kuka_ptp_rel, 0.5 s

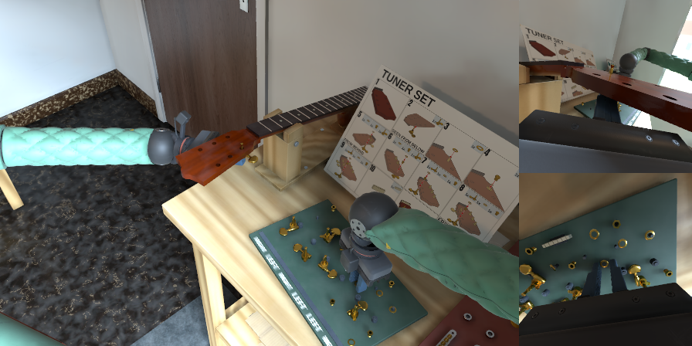R joints 112 51 -118 122 -84 74 -75, 651 -219 844, 0 0 -100, -63 -77 0, 17. L joints 84 57 -96 108 21 39 -119, 744 108 973, 6 -98 17, -100 -6 0, 0. Torso joints 519. Base. Camera 73 -295 1719, 62 33 -71, 46 -89 -1

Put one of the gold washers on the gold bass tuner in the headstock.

R: PTP_REL {A1 0.28, A2 0.03, A3 0.32, A4 0.05, A5 0.40, A6 0.39, A7 -0.02}
